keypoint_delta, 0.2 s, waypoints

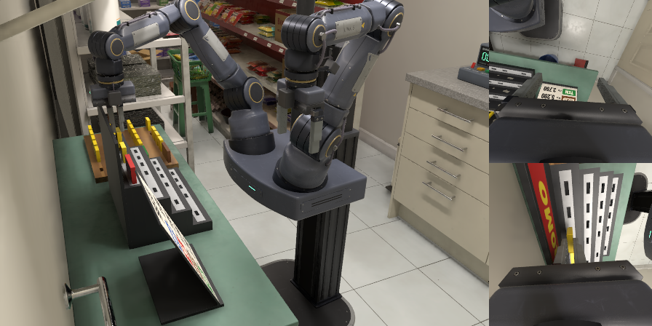R -350 469 1155, 0 100 0, 92 0 39, 11. L 117 393 911, 0 100 0, 49 0 -87, 110. Base. Camera 724, 0 45 89, 100 0 0

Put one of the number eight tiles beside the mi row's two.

R501507499509500505490500496 L500500500 B500500500
